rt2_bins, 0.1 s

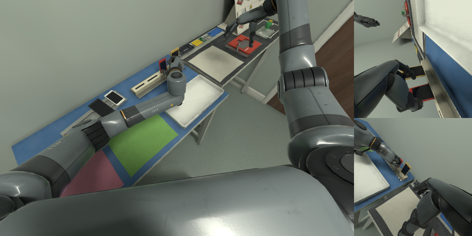R 690 -369 194, 1 1 -100, 55 83 2, 96, tips 17 -13 122, 29 106 123, 6 107 125, -18 107 121. L 694 -39 85, 73 53 -43, -64 75 -16, 34, tips 17 -11 123, 27 -80 125, 6 -44 74, -13 -40 67. Base. Camera 117 -9 542, 50 -7 -86, -13 -99 0

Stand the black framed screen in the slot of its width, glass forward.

0 128 128 128 128 128 128 0 128 128 128 128 128 128 128 128 128 128 128 128 123 133 128 124 132 128 152 128 131 128 129 125 128 128 128 128 128 128 128 128 128 128
